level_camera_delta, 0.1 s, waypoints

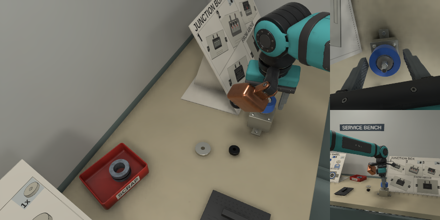R 215 482 479, 6 99 14, 92 0 -39, 66. Camera 566, -8 71 70, 99 11 0

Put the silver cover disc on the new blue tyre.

R498460499500500501500
